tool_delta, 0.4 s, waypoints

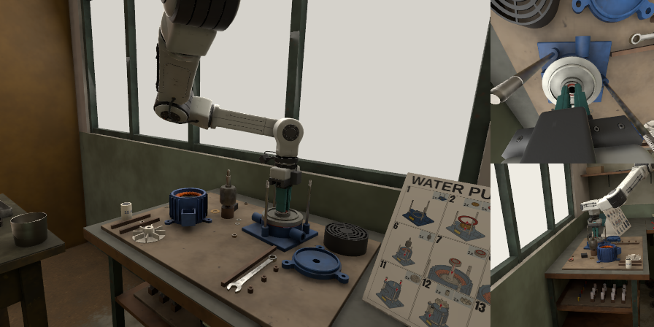R 123 283 779, 0 100 0, -61 0 -80, 12. Base. Camera 378, 1 20 98, 100 -4 0

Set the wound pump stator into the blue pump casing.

R467508420500500501540 B500500500
